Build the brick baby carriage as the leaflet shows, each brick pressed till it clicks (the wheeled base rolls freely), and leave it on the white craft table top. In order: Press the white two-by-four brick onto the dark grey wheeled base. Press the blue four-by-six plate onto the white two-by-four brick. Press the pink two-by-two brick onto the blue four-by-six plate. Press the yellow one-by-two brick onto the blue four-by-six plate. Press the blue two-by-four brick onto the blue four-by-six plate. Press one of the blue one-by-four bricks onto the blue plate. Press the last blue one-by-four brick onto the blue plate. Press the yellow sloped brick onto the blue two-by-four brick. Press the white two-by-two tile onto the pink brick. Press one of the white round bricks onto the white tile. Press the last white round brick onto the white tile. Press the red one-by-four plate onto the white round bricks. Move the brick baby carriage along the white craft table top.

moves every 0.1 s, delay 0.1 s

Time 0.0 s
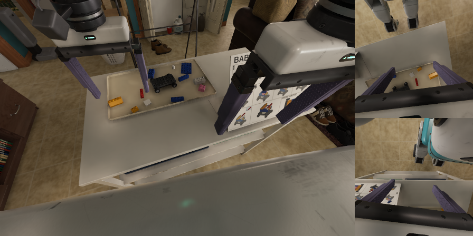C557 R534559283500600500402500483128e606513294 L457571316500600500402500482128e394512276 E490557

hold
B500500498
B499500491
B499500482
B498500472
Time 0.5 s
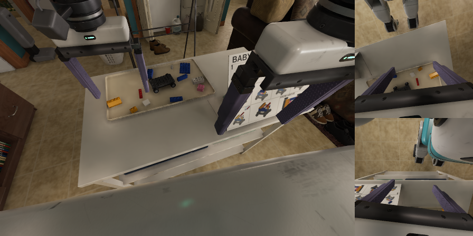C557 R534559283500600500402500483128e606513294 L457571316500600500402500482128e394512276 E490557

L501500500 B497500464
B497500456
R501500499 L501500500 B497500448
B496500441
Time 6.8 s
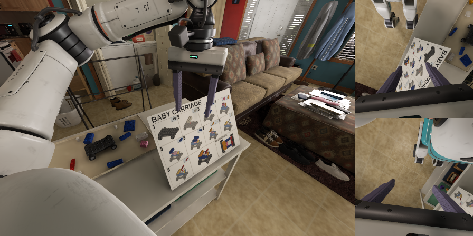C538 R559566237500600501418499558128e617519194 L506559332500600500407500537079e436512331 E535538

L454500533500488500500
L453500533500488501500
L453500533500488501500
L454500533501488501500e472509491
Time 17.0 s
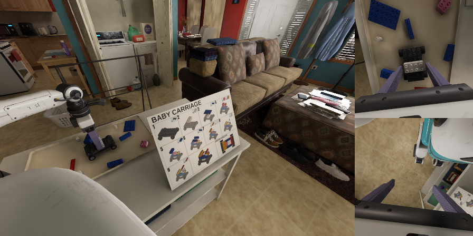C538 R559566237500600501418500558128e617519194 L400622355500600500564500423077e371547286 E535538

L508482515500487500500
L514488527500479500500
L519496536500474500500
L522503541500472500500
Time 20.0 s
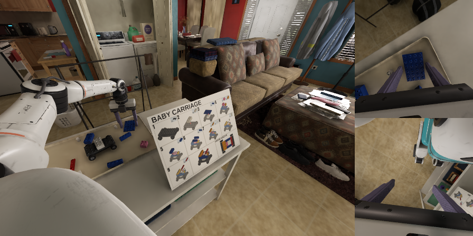C538 R559566237500600501418500558128e617519194 L423633398500600500598500520077e408544328 E535538

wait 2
L500499501500500500460
L500500501500500500460
L500500500500500500460
hold
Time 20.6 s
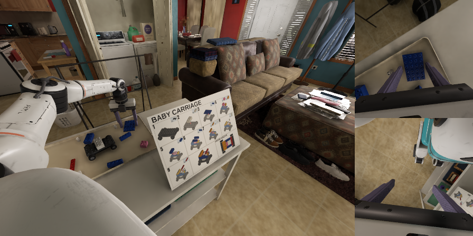C538 R559566237500600501418500558128e617519194 L423633398500600500598500520077e408544328 E535538

L500500500500500500460
L500500500500500500490
L500500500500500500490
L500500500500500500490
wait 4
L500491500
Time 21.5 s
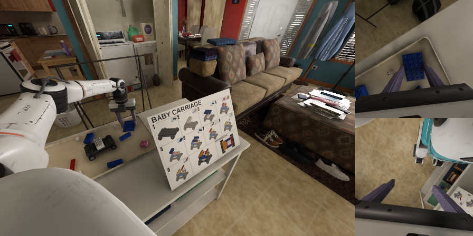C538 R559566237500600501418500558128e617519194 L423633398500600500598500520062e408544328 E535538

L499481498500501500500
L495472490500507500500
L490469481500514500500
L485472472499520500500
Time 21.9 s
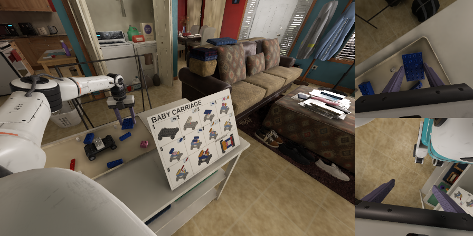C538 R559566237500600500418500558128e617519194 L422624395500600501599500513062e400540323 E535538

L482476466499524500500
L480477464499526500500
L480479464499527500500
L479485462499527500500
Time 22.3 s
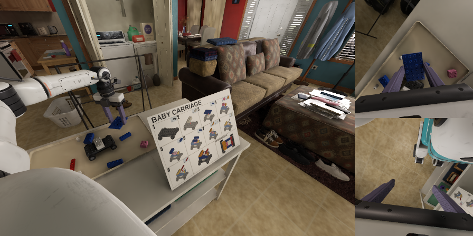C538 R559566237500600500418500558128e617519194 L414613381500600501597500476062e385541309 E535538

L479491460499527500500
L478496460499526500500e478513463
L479500461499525500500e481515463
L482503467499521500500e486513468
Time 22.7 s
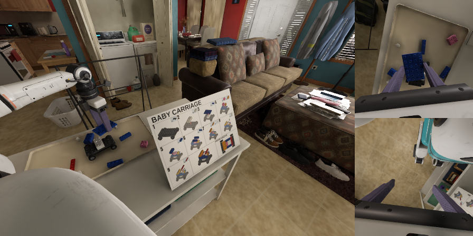C538 R559566237500600500418500558128e617519194 L406609366500600501583501444062e376545296 E535538

L485504474499517500500
L491507482499511500500
L495508490499506500500
L498505496499503500500
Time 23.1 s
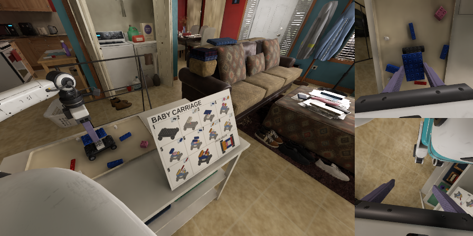C538 R559566237500600501418500558128e617519194 L399612354500600501565501424062e371549284 E535538

hold
hold
L503507503
L506514505
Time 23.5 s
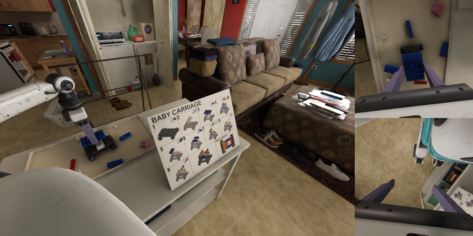C538 R559566237500600500418500558128e617519194 L399613353500600500563500423062e371549284 E535538

L505515504
L502511502
L500507500
L500505500
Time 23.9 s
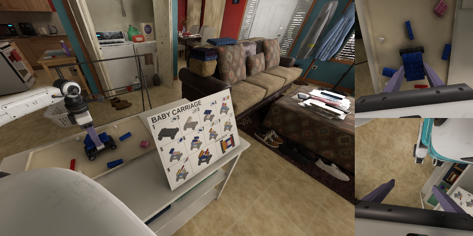C538 R559566237500600501418500558128e617519194 L400619355500600500564500423062e371548286 E535538

L500504500
L500504500
hold
hold
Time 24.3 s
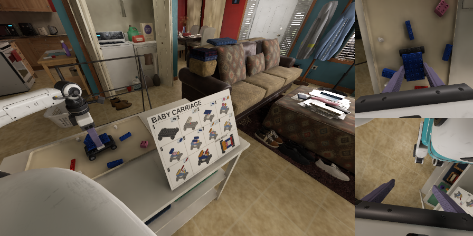C538 R559566237500600501418499558128e617519194 L400619355500600500564500423062e371548286 E535538

L499510499
L499516499
L498516498
L498513498
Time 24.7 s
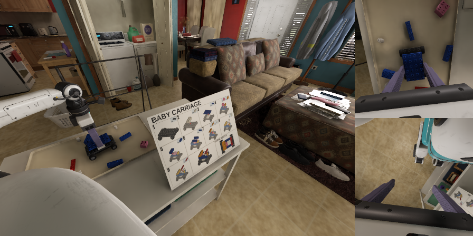C538 R559566237500600501418499558128e617519195 L401620356500600501564501423062e371548286 E535538

L497507498
L497502498e499503497
L498501498e500504499
hold
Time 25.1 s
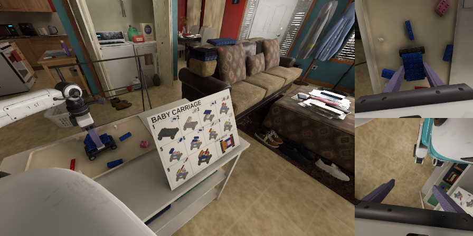C538 R559566237500600500418500558128e617519194 L400620355500600501564500423062e371549285 E535538

hold
L500500500
L500500500499500500514
hold
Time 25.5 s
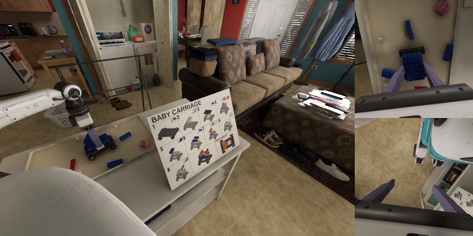C538 R559566237500600501418500558128e617519194 L400620355500600501564500423062e371549285 E535538

hold
hold
hold
hold
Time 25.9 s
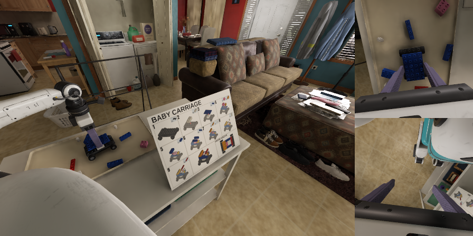C538 R559566237500600501418500558128e617519194 L400620355500600500564500423076e371549285 E535538

hold
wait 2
Le499491500
Le499485501
Le499484501
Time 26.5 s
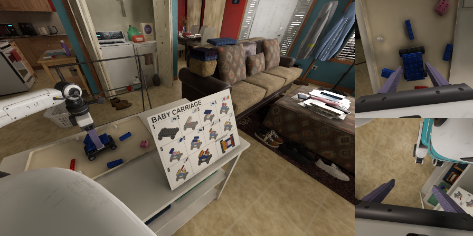C538 R559566237500600500418500558128e617519194 L400620355500600500564500423076e371545286 E535538

Le499485502
Re500500500 Le500485501
Le500485501
Le502486502
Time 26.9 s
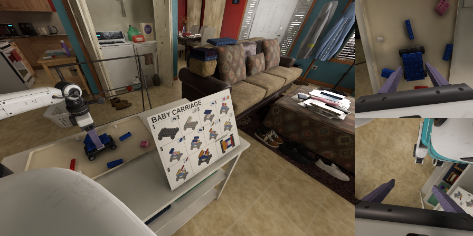C538 R559566237500600501418500558128e617519194 L400620355500600500564500423076e371541287 E535538

Le502484503
Le502485502
Le502487502
Le503486503
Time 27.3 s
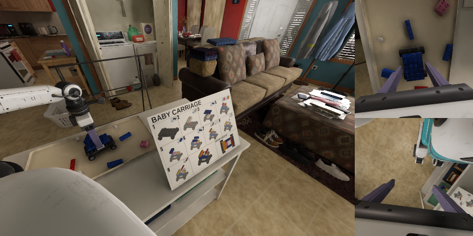C538 R559566237500600501418500558128e617519194 L400620355500600500564500423076e372534288 E535538

Le503484502
Le503486502
Le503487502
Le504486503
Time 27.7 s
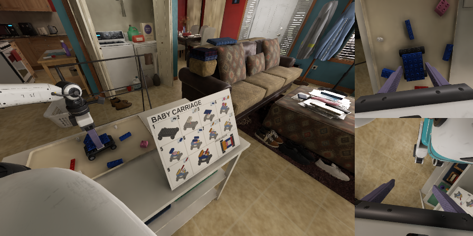C538 R559566237500600501418500558128e617519194 L400620355500600500564500423076e374528289 E535538

hold
hold
hold
Le503493502
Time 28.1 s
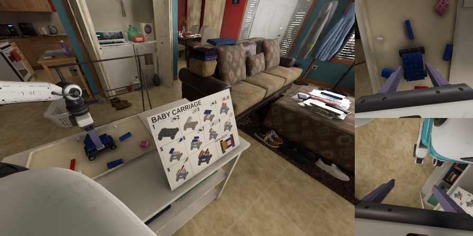C538 R559566237500600501418500558128e617519194 L400620355500600500564500423076e375525290 E535538

Le506486505
Le507483505
Le508482505
Le509482506
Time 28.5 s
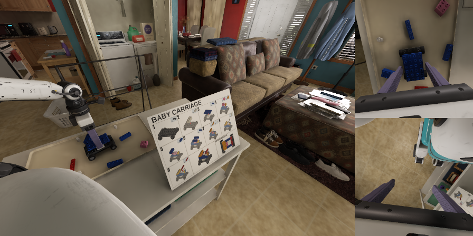C538 R559566237500600501418500558128e617519194 L400620355500600500564500423076e377520291 E535538

Le510482506
Le512481507
Le513481507
Le514482508
